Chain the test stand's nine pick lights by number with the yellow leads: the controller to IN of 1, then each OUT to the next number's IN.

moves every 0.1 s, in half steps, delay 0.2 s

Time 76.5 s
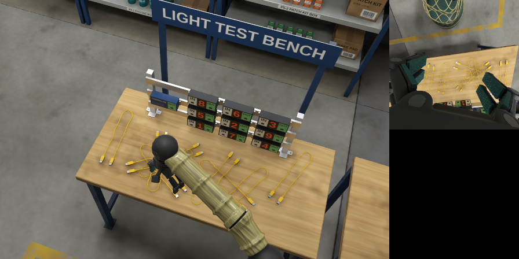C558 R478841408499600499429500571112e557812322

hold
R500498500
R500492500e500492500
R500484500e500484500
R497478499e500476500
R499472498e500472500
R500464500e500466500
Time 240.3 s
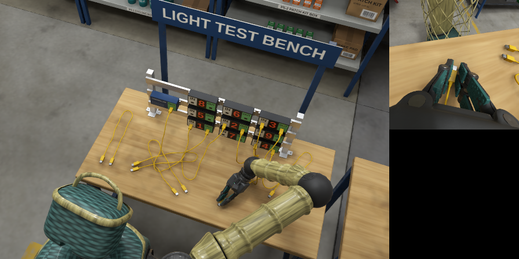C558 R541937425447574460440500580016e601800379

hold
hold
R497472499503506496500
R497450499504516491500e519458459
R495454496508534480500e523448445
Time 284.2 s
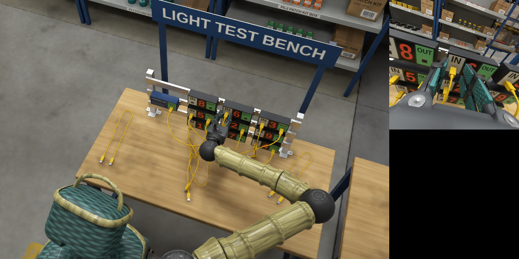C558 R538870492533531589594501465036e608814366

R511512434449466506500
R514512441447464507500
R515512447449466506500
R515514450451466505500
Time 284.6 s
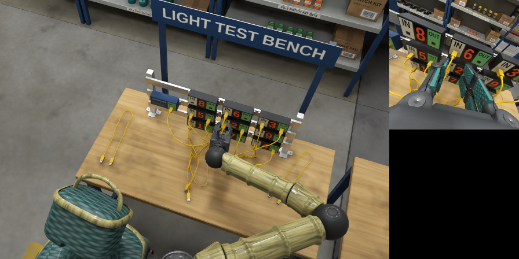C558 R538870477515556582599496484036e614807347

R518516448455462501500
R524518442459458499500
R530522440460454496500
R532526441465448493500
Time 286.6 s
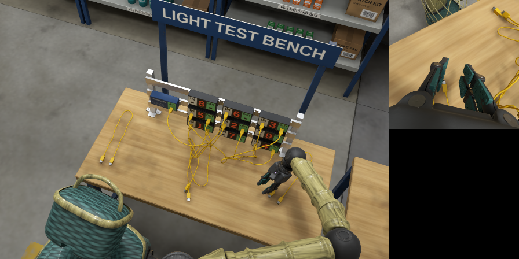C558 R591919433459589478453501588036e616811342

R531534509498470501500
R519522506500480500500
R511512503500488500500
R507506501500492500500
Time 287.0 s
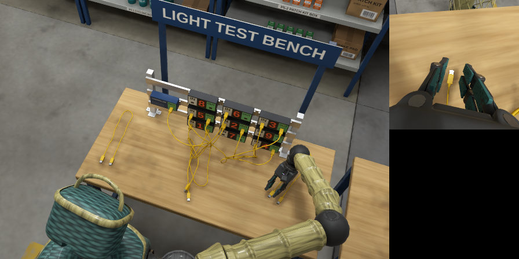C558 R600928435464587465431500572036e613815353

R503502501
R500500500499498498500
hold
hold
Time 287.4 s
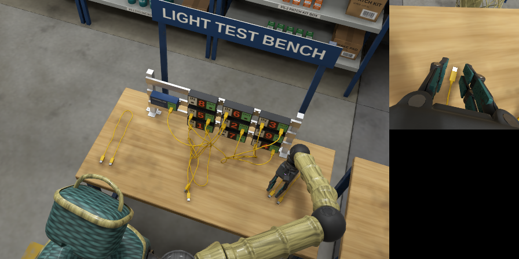C558 R602930436466586463427500568036e612816355

R494518501500500500489
R492536502
R492534502
R496520502
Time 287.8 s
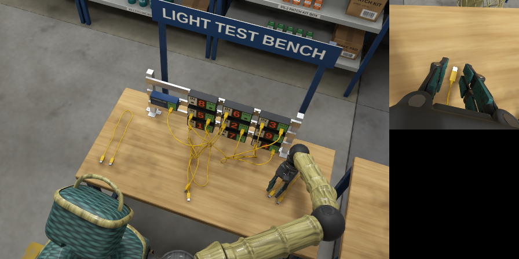C558 R601933436466586463427501568033e611817357

R500508500502500499500
R499504498
hold
hold
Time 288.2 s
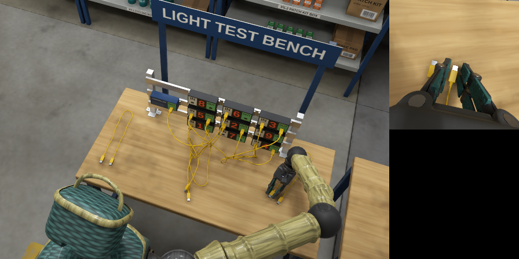C558 R601937436466587463427500568025e610818359

hold
R497498499500500500490
hold
hold
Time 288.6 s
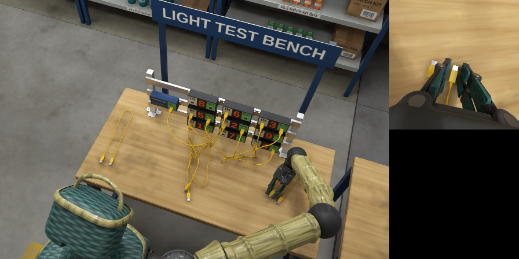C558 R601937436466587463427500568025e610818359

R500498500500500500497
hold
hold
R497500499500500500496
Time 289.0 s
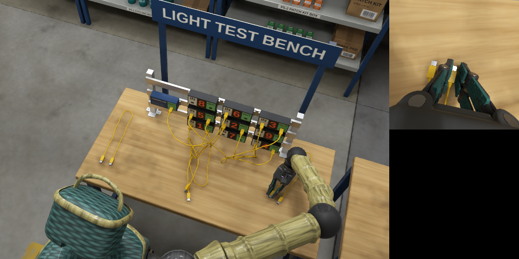C558 R601937436466586463427500568016e610818359

R497500499500500500509
hold
hold
hold
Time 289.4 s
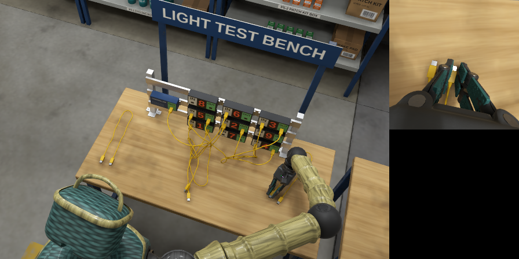C558 R601937436466586463427500568016e610819359

hold
R496472497502506499500
R493448495501514497500
R484450490503536494500
R474470484507558492500
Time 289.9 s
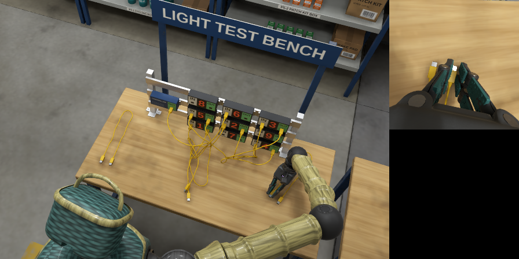C558 R600932436465587465430501572016e612816354

R469480480508572489500
R469480480505580488500
R468484481505582488500
R467488479503582489500
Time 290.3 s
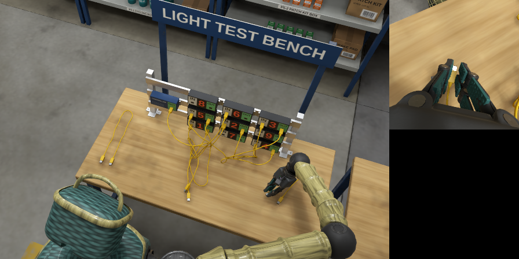C558 R595927432461591485467502594016e616813340

R467490479501580493500
R467492479500578496500
R468496481501576497500
R469500480502574499500
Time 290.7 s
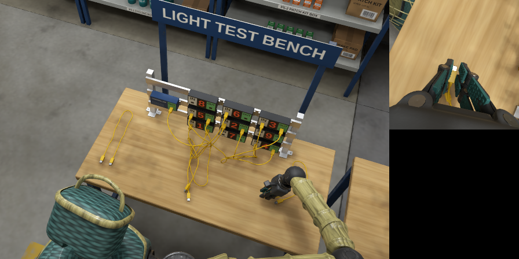C558 R588925427468594511534501594016e619813316

R470502482504570503500
R473504482506566503500
R476506483507562505500
R479508486513554507500
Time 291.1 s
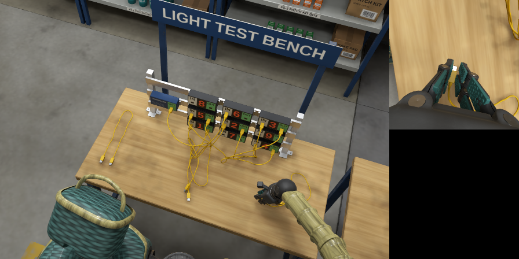C558 R582925424476594526574500568016e619814306

R483508489520548508500
R483508489522546507500
R487508489522540507500
R491508491522532504500
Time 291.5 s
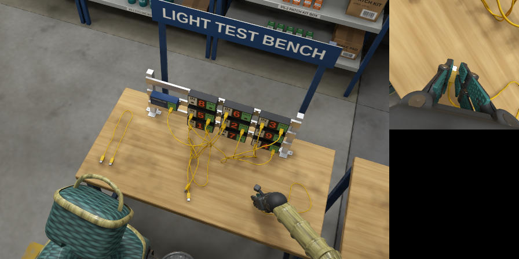C558 R577927420488588546596498529016e618816295

R490506494524526503500e492520468
R488504495525526501500e492528468
R488502495525526501500
R491504496524522499500
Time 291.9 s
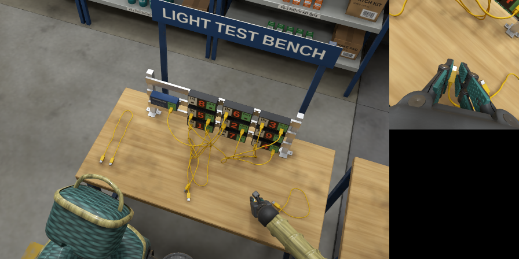C558 R575929419497578562600497507016e616820288

R494504497524518499500
R496502497524516499500
R494502497524516499500e484552470
R493502495523516497500e483554471
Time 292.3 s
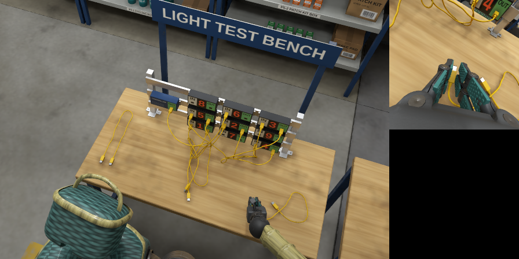C558 R574930418508566575600497492016e614829282

R493504495527520495500e474574459
R492504493534524496500e455606444
R490506494538526496500e438628437
R497518508534520496500e432630452
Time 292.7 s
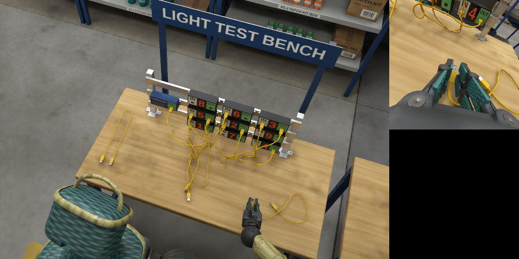C558 R573931417522549584597498476016e608845274

R506530529524510494500e435620470
R512532537513502495500e445596486
R512526532e466560500
R510518520500500500500e487528509
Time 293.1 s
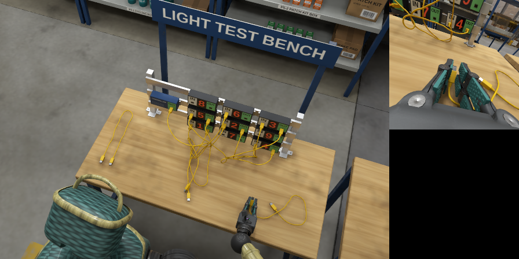C558 R573937422532531590594500467016e594871267

R506512511
R503510505
hold
R503506501
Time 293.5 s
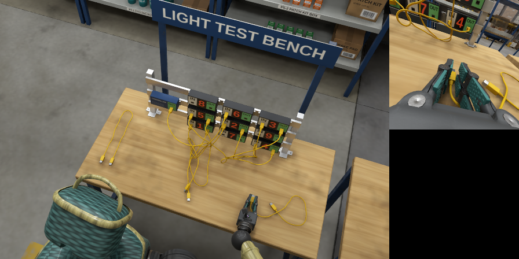C558 R574939425532530590594500467016e592876268

hold
hold
Re505494506
R500506500e520480517
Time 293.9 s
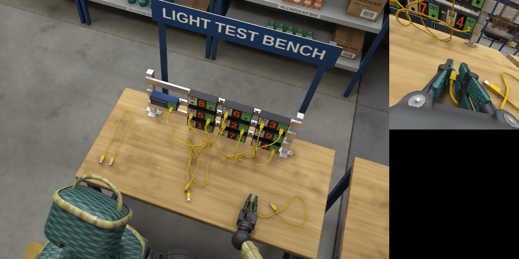C558 R574939425532530590594500467016e592876268

Re531468529
Re535462534
R499506503e534462534
Re530464536
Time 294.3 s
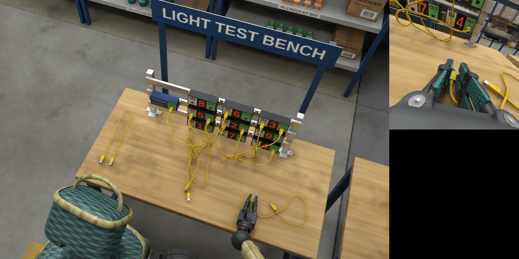C558 R574939425532530590594500466016e596872271

Re529464535
R500506500498500501490e524470528
hold
hold
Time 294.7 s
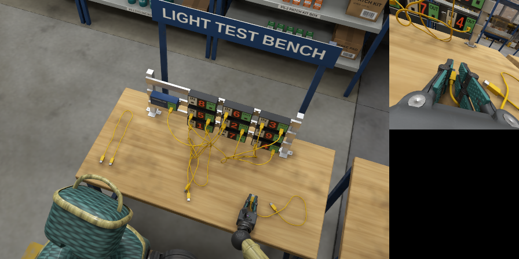C558 R574939425532530590594500466016e603863280

R500504500
hold
hold
R501488502
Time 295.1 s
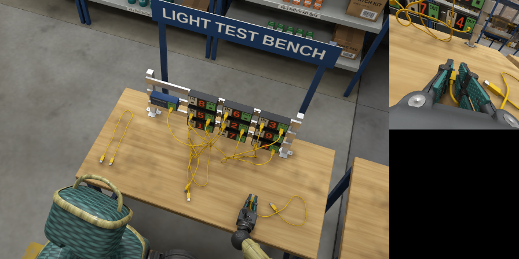C558 R574939425532530590594500466015e604862281

R503462501e523454515
R516434505499500498500e542414533
R539420509500504496500e547392543
R550416515500508496500e542390542
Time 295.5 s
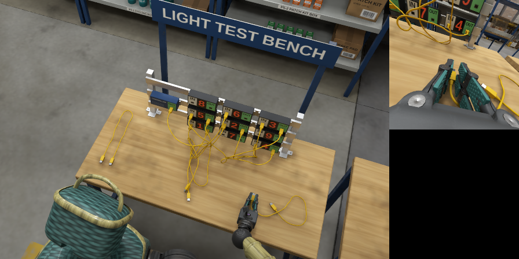C558 R576932425532531590594500466015e609852284

R549420520500508496500e534394548
R546422524502508495500e530388559
R536420531
R522416538501506497500
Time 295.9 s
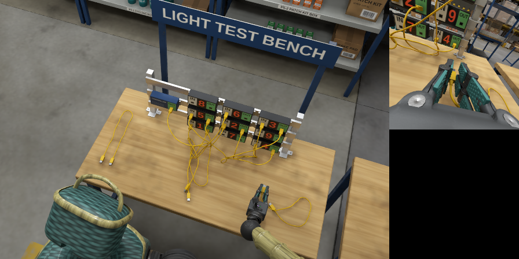C558 R586916429537530588592497462015e615834292

R509410547503506496500e507390580
R493402556503504496500e500416561
R474402563e496448545
R458414562502500499500e495456552
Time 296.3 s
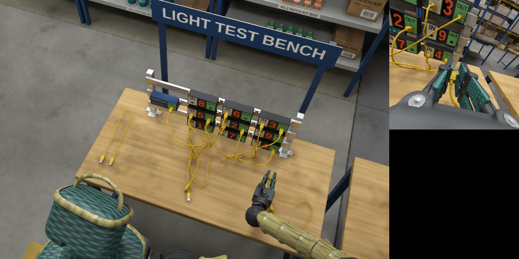C558 R590898438541527587591496459015e619806310

R443426563504498500500e492444576
R423436565504496503500e483434601
R408448561502494504500e473432613
R398454555499492503500
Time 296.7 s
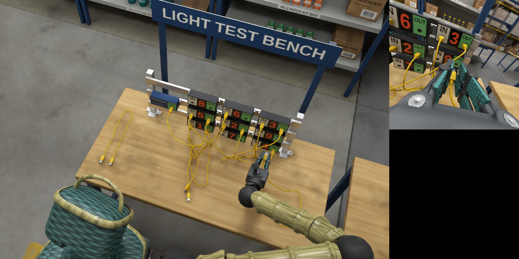C558 R578878454540526588591497459015e616790330

R398464555499492503500
R424478566500494504500
R454492578500496504500
R490500577
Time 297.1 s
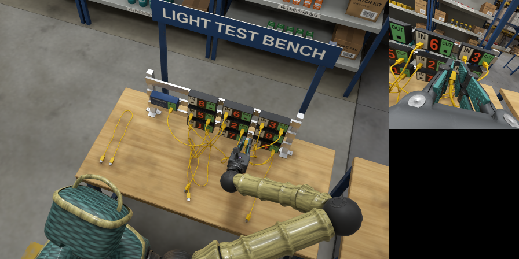C558 R558870467535527590593499464015e608779355

R515504569
R520504553e484492531
R516502539
R511502526
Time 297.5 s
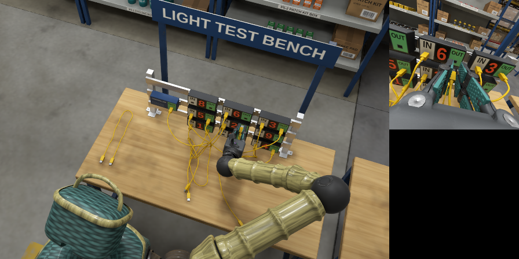C558 R558871481534527590593500464015e604777364

R507502514
R504500507
hold
R500498500
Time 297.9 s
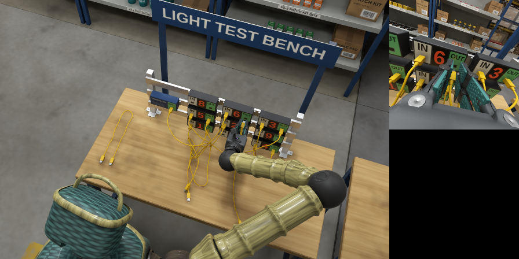C558 R560872487534527590594500465015e602776369

hold
hold
hold
R501498502498500501500
R501498506
